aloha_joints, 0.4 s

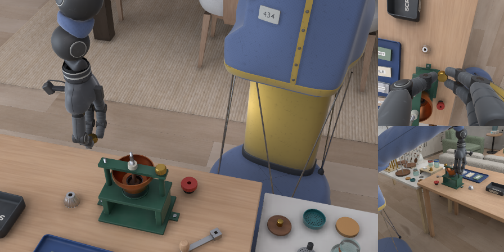R joints 130 46 -126 112 -75 23 -45, 705 -323 176, -1 1 -100, -97 -26 0, 15, tips 0 -19 176, 15 18 178, -15 18 178. Torso joints 525. Camera 1332 227 925, -68 -31 -67, -41 91 0
[2.268, 0.807, -2.199, 1.953, -1.313, 0.395, -0.785, 0.10, 0.000, -0.019, 0.176, 0.015, 0.018, 0.178, -0.015, 0.018, 0.178, 0.525]

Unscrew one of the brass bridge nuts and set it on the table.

[2.232, 0.857, -2.183, 1.984, -1.326, 0.340, -0.211, 0.00, 0.000, -0.009, 0.173, 0.015, 0.010, 0.176, -0.015, 0.010, 0.175, 0.525]
